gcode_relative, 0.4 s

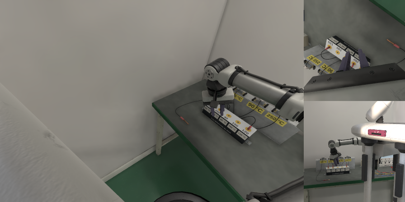R 725 14 141, 11 -30 -95, -34 88 -33, 24. Base. Camera 238 46 578, 60 41 -69, 56 -83 0

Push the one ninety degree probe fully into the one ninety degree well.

G91 G1 X-2.5 Y44.8 Z-11.3 A-4.1 B12.2 C9.4 S24.3
